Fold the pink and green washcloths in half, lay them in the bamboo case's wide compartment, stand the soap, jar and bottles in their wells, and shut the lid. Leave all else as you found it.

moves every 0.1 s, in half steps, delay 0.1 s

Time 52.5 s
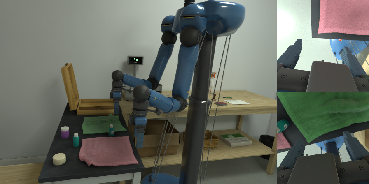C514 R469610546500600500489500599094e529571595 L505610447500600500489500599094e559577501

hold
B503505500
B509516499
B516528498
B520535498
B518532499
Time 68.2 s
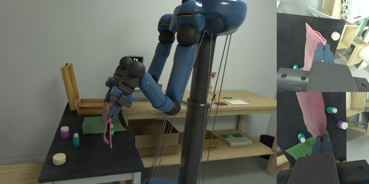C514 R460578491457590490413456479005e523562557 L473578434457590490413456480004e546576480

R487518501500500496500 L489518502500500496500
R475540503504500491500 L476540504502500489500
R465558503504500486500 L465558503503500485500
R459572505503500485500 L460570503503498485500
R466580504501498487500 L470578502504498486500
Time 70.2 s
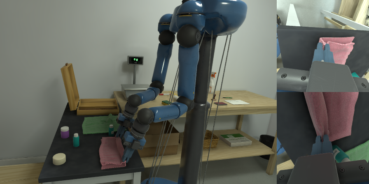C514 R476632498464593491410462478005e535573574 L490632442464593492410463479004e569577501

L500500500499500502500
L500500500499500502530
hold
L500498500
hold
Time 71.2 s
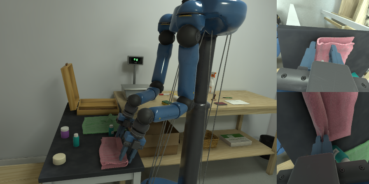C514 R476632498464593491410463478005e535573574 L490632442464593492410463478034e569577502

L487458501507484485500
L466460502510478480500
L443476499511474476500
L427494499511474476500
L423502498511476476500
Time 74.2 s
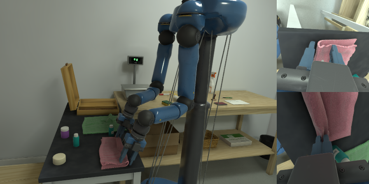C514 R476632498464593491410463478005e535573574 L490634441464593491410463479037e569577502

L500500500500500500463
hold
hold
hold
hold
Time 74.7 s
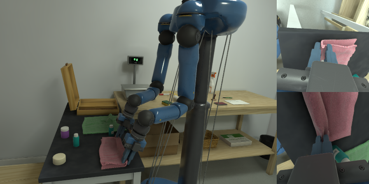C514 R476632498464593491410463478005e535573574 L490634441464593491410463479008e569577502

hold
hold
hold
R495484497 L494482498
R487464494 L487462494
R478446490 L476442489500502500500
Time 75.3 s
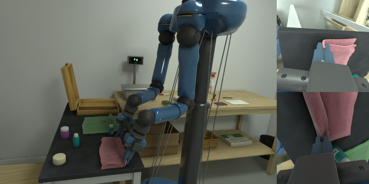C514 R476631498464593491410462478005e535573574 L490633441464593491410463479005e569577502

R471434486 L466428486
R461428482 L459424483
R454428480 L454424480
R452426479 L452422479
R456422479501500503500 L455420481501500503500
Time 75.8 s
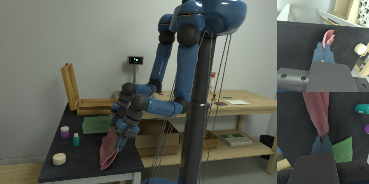C514 R467613494464593491410463478005e529569567 L480614437464593491410463479005e560578493

R468416484500500504500 L468414487500500504500
R479410491498500506500 L482408491498500506500
R492408497498500506500 L492408497498500506500
R500414500500500507500 L498414499498500506500
R500432500500500507500 L500432500498500506500
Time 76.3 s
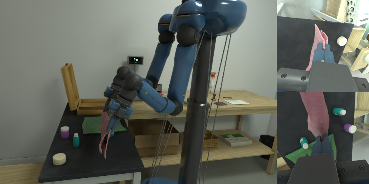C514 R459589490460591490411459478005e523563559 L473589433460591491411459480005e549576483

R500454500 L500454500500500504500
R500476500499500502500 L498476499
hold
R500500500
hold
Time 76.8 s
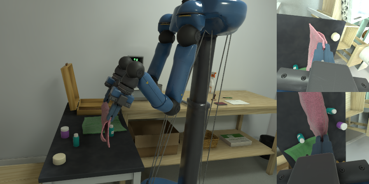C514 R459578490458590489413456479005e522562557 L472578433458590490412457480005e545575480

hold
hold
hold
hold
hold
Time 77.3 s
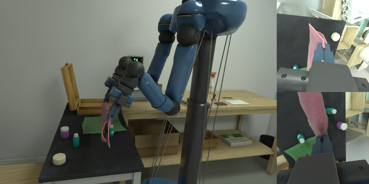C514 R459578490458590489413456479005e522562557 L473578433458590490412457480005e545575480

hold
L502498501
hold
B502501493
B506503481
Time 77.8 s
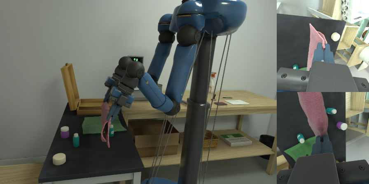C514 R459578490458590489413456479005e522562557 L473578433458590490412457480005e545575480

B510505468
B514506457
B517507447
B519508439
B521509432
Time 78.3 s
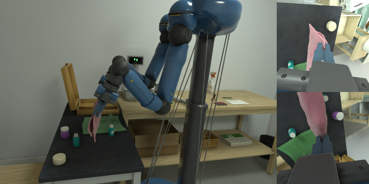C514 R447578503456590495411456490005e518562561 L452578445456590496410456491005e530575481

B523509428
B523509427
B522509428
B521509431
B520508437
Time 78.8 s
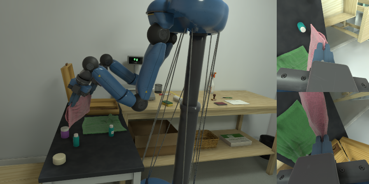C514 R426578535457590507411456515005e511562570 L416579477457590508411456516005e501575491

B517507445
B514506455
B510505466
B507503478
B503501490
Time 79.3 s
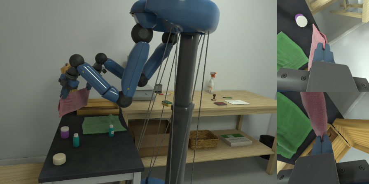C514 R417578560459590516416456532005e508562578 L396579506460590516416457533005e483575502

hold
R504498500500502500500
hold
hold
R498500500
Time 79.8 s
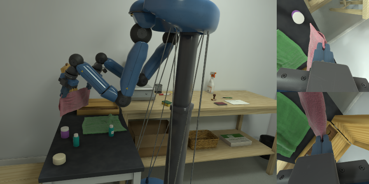C514 R418578562459590517417456534005e508562579 L395578508460590517417456535005e481575503

hold
hold
hold
hold
hold
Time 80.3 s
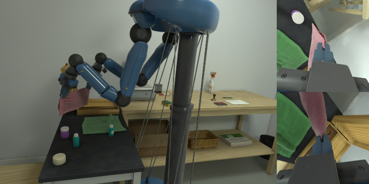C514 R417578562460590517417456534005e507562579 L395578508460590517417456535005e481575504

hold
hold
R511502517500506500500 L499502522500506500500
R522504539500512500500 L501504548500512500500
R533506560500520502500 L500504576500520502500
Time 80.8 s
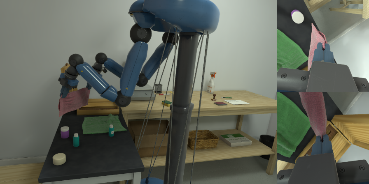C514 R418578564460590517417456535005e508562580 L395579510460590518418456536005e481575504

R542506576500524502500 L500506598500524502500
R545508582500526502500 L500506608500526502500
R543508580502528502500 L502506608502526502500
R542508576502528500500 L502508606502526502500
R542508572502526500500 L500508606502528502500
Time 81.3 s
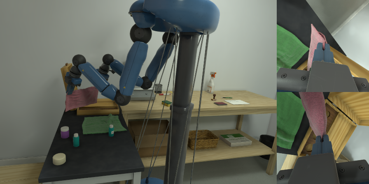C514 R429580583463589526428455553005e517569587 L395581536464589526428455552005e480575509

R540508572502526500500 L502506608502528502500
R538508572502524500500 L502506608502526502500
R534508572502524502500 L502506608502524500500
R530508572502524502500 L500506606502522500500
R524508573500522500500 L498506606502522502500
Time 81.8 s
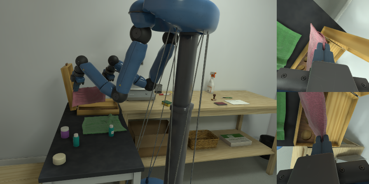C514 R440583604470589535443454567005e525572594 L395583566470589535443454568005e475573517

R520508571500522500500 L496506606502522502500
R516508571502520500490 L492506605502520500500
R512506571502520500500 L490506605500520500500
R506506572500518500500 L490506605500520502500
R504508574500518500500 L488506605502518502500
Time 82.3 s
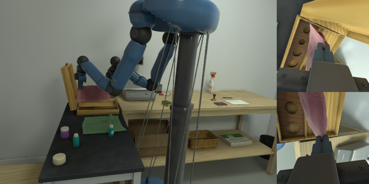C514 R445585624477588541457453577005e528573599 L394585596478589541457454577005e466567530

R502508574500518500500 L486506605502516502500
R502508574500516502500 L486506605500518502500
R502506572502516502500 L488506603500518500500
R500506572502518500500 L488506603500516500500
R500506570500518500500 L488506601502516502500
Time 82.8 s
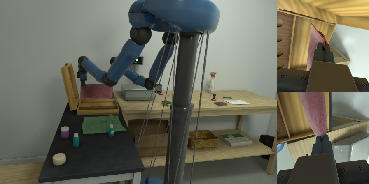C514 R446588645484588544470453583004e525572605 L391588625485589544470454584005e457555547

R500506566500516500500 L487506595502516502500
R499504552500512500500 L490504577500512500500
R500504538500508500500 L493500556500510500500
R501502520500506502500 L496498528
hold
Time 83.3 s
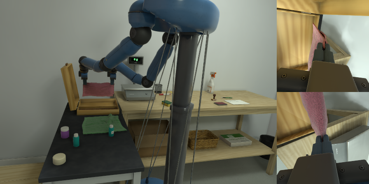C514 R446590661490589545481454586004e521570610 L389590649491589545481454587005e448533563

hold
R502498496502500500500
hold
hold
R500500502 L500500502
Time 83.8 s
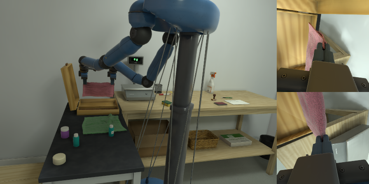C514 R446589661490588546482453586004e521570610 L389589649491588546481453586005e448531564

hold
L500498500
hold
R500506498502500502500 L500506498504502502500
R500526498508500502500 L500526498510502503500
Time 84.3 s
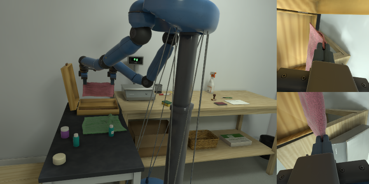C514 R446590662490588546482453586004e521570611 L389590650491588546481453586005e448531564

R502546496512502503500 L502548494512500503500
R501562488512502503500 L501564488512500503500
R504564472504500502500 L504566472504500502500
R509552455486500499500 L509552453486500499500
R513542441474500495500 L513542441476500497500
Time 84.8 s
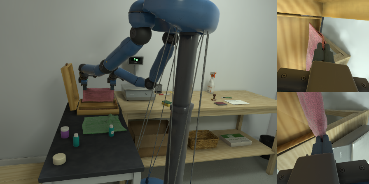C514 R446603659489584552483446583004e527573607 L389603646489584552482446583005e450539559

R514544435472500494500 L514542437474500495500
R514550437480500495500 L514552437478502495500
R513556443 L511556443
R511562449 L511564449498500500500
R510564459 L510564459
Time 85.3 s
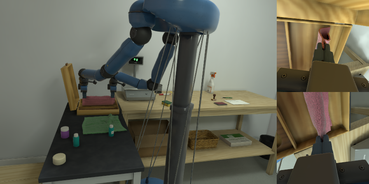C514 R450617642493593536481463591004e531574604 L392617630492593536482463591005e453546554

R506558470 L506558470
R505546480 L503544480500500500500
R503528490 L503528490
R502512498 L502512498
R500502500
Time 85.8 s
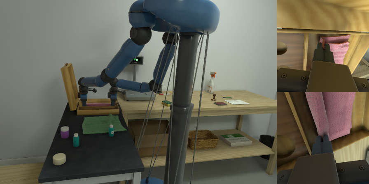C514 R451631635492593536481463591004e535575602 L394631623492593537481462591005e454551549

hold
L500500498
hold
R500500500500500500511 L500500500500500500510
hold
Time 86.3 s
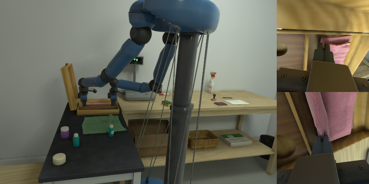C514 R451631635492593536481463591004e535575602 L394631623492593537481462591005e454551549

hold
hold
hold
hold
hold
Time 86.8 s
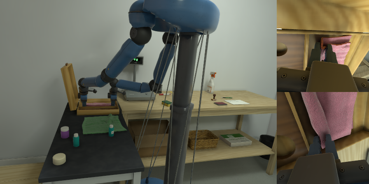C514 R451631635492593536481463591015e535575602 L394631623492593537481462591015e454551549

hold
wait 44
R500488500500492498533 L500480498500492498533
R500476498498484496500 L502458496498484496500
R500464496496476494500 L509440483496476494500
R500456492496470494500 L520434465496468492500
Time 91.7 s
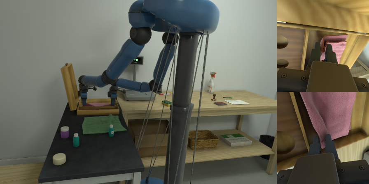C514 R451627634491594534473465589015e535575602 L394625622491593535473464589015e456553548

R497454482496466492500 L533454442496464492500
R494460472496464492500 L544484423496464492500
R492470462496464492500 L547502415496464492500
R489480455496466492500 L547508415495464490500
R489490451496466492500 L547512415493464490500
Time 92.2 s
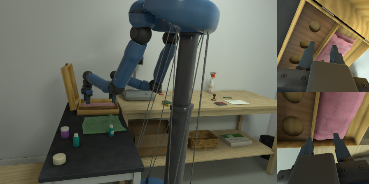C514 R450617627488596527442471576048e535575601 L405617603487595528442470576046e469567535

R489500449496466492500 L547512415494466492500
R491504448496466492500 L549512417496466492500
R491504446494466492500 L549512415495464490500
R489504449494466492500 L547512415493464490500
R489506449496464492500 L549512417493464490500
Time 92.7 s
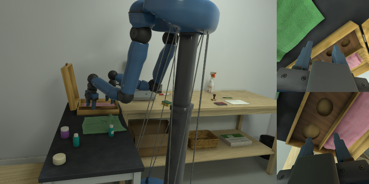C514 R447617613488598518418480554048e533575600 L418620580487597519418479553048e485575520

R491508448496464492500 L547510417496464492500
R491508448496466492500 L547510417496466492500
R491510448496466492500 L549510417493466490500
R493512450494466492500 L549510417493464490500
R493514450494466492500 L549510417496464492500
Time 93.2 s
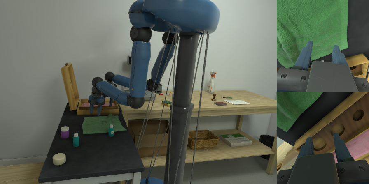C514 R444620598491599510404488524048e529574597 L431623557490599510403488523048e500578506

R491514450496466492500 L549510417496464492500
R491516450496464492500 L549510417494466492500
R491516452494464492500 L550510419494466492500
R491516452494466492500 L550510419494466492500
R493516454496468492500 L546510423496466492500
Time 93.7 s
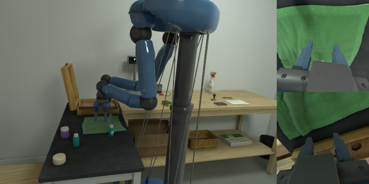C514 R442624585496600503401497490048e523572594 L445626533495600503401496489048e517576497

R496512464496474494500 L537508438496472492500
R497508476498482496500 L528504456496482494500
R497504488498490498500 L515502477498492498500
hold
R500500500
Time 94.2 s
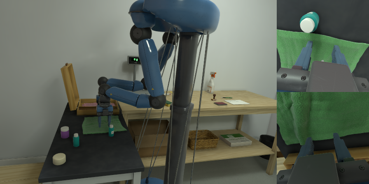C514 R441627577501600500404500472048e519570592 L453627521500600500404500471048e529573496

hold
R500504500 L500502500
R500520498 L500520500500498500500
R502538498 L500538500500498498500
R502542498 L500542500
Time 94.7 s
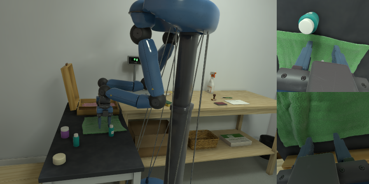C514 R441630577500600500404500473048e519570592 L453631521500600500405500470048e529573496

R500538500 L498536500
R500522500 L500520500
hold
hold
R500504500502502500500
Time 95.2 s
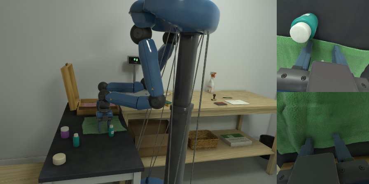C514 R441636577500600500404500473049e519570592 L453636521500600500405500470048e528573497

hold
R500502500500500500500
R500502500500500500490 L500502500500500500490
R500504500500500500490 L500502500500500500490
R500504500500500500490 L500502500500500500490
L500502500500500500490
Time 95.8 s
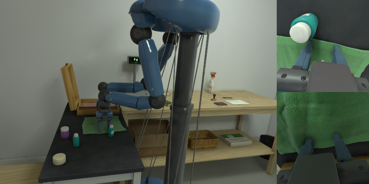C514 R441636577500600501404500473049e519570591 L453636521500600500405500470044e529573497

R500504500500500500490 L500502500500500500490
R500502500500500500490 L500502500500500500490
R500502500500500500490 L500502500500500498490
R500504500500500500490 L500502500500500498490
R500504500500500500490 L500504500500500500490
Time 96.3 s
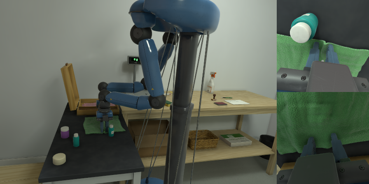C514 R441636577500600501404500473037e519570591 L453636521500600500405500470019e528573497

R502502500500500500490 L502504500500500500492
R502502500500500500490 L502502500500500500495
R500504500500500498490
R500504500500500498490
R504504502500500498494
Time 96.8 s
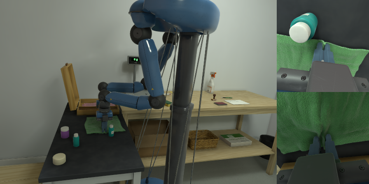C514 R440636577500600500404500473013e518570591 L453636521500600500405500470005e529573497

R504504502500500500494
R504506502500500500494 L502502500500500498490
hold
hold
hold
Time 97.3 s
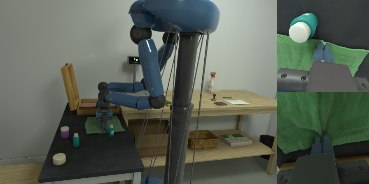C514 R440636577499600500404499473007e519570592 L453636521500600500405500470004e528573497

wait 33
R504488504498500504500 L502486502496500506500
R504470506497500512500 L502468504495500514500
R502448508495502522500 L500446506493502524500
R500430508494502530500 L500430508492502531500
R501422510492502535500 L501424510490502533500
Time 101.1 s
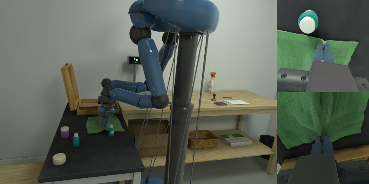C514 R440628578487599497404486474006e525573593 L452628522487599496405486471004e532572492

R499422510490502535500 L499422510490504535500
R497422510490502535500 L495422510490504535500
R495420512492502533500 L493422514490504533500
R491416523492506533500 L485416523490506533500
R486414535494508528500 L476414533492508529500
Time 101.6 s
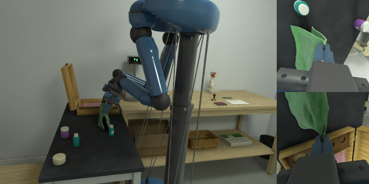C514 R440605581456589489414454479006e541577597 L452605526456589488414455477004e531567475

R479426551497512516500 L461428548497512516500
R474446566500516502500 L447446561498518502500
R472466576501520490500 L436468572499522490500
R477484581501526482500 L432484576501526482500
R486492579501530482500 L434492578501530484500
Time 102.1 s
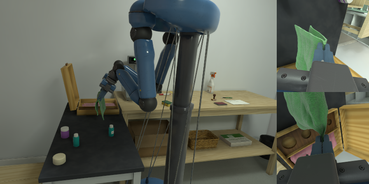C514 R434590598450586496414450492006e536576599 L438590542450587494414450491004e516575488

R496494576501532488500 L438494578501534488500
R508496572500534492500 L444494577500534492500
R516498569500534496500 L448496577500534496500
R518498567500534498500 L452498579500536500500
R520500563500536500500 L454498581500536500500
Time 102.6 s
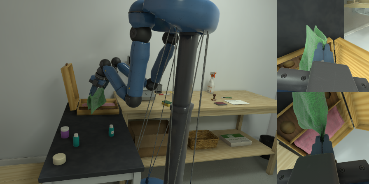C514 R435589619459591509412458520006e528574602 L422589563459591508411458520004e496578510

R519500557502536502500 L455500583502536502500
R519500555502536502500 L457502583502536502500
R519500553502536500500 L459502584502536502500
R519500551502536500500 L459500586502536502500
R517500549500536502500 L461500588502536502500
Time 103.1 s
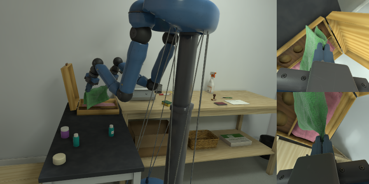C514 R440589635464590524424457549006e530574604 L409589587464590522423457548004e483574523

R515500547500536502500 L463500592502536502500
R513500545502536502500 L465502594502536502500
R512500543502534502500 L465502594502536502500
R510500541502534500500 L467500596502536502500
R508500540502536500500 L469500596502536502500
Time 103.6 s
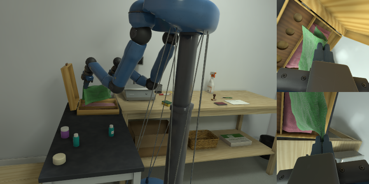C514 R444589647472589535445455571006e529573606 L399589613473590535444456571004e469565538

R506502540502536500500 L471502598502536502500
R504500538502534502500 L474502600502536502500
R502500534502534502500 L477502595502534502500
R502500532502532500500 L481502589504530502500
R499498526502526500500 L484500575502526502500
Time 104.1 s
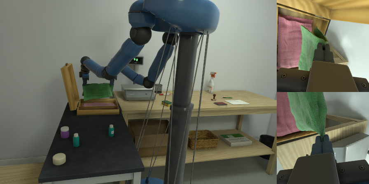C514 R445590658485589544472454584006e523571609 L391589640485589543471454584004e455548554

R499498518502518500500 L489500557502520502500
R501500510500510500500 L496500532502512502500
hold
hold
L502500498500500500500
